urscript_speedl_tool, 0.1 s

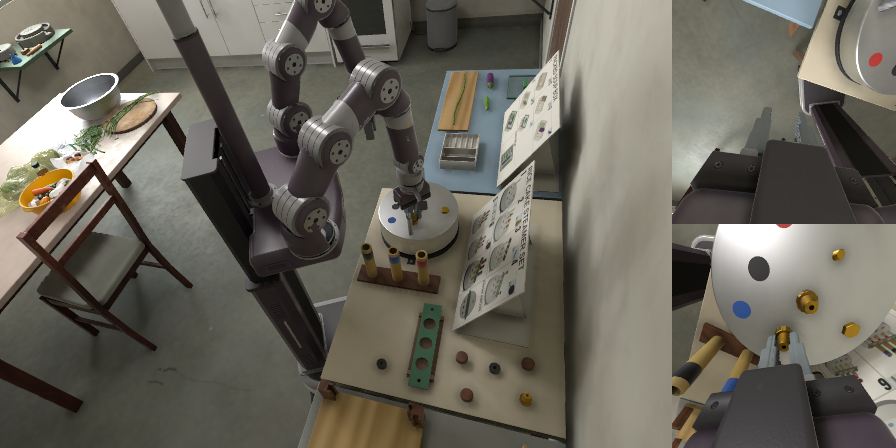R 35 980 853, -1 100 0, 91 1 41, 18. L -65 888 1171, 0 100 -1, -17 -1 -99, 36. Base. Camera 1116, -16 74 65, 98 21 0

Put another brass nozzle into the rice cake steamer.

speedl(in_tool([0.002, -0.006, 0.000, -0.03, -0.01, 2.28]), a=5) # right
rq_move(255) # right
speedl(in_tool([-0.005, 0.000, -0.001, 0.00, 0.00, 0.00]), a=5) # left
rq_move(158) # left
set_base([0.000, 0.000, 0.00])
